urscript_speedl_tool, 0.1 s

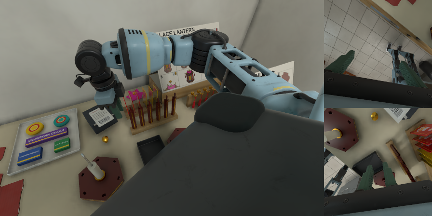R -152 390 354, 13 99 1, -5 0 100, 24. L -434 246 -216, -1 100 0, 71 0 71, 110. Base. Head -45 46. Camera 1393, 0 72 69, 100 0 0

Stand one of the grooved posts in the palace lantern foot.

speedl(in_tool([-0.014, 0.098, 0.018, 0.16, 0.19, 1.69]), a=5) # right
rq_move(198) # right
speedl(in_tool([0.000, 0.000, 0.000, 0.00, 0.00, 0.00]), a=5) # left
rq_move(0) # left
set_base([0.000, 0.000, 0.00])
set_head([0.00, 0.00])
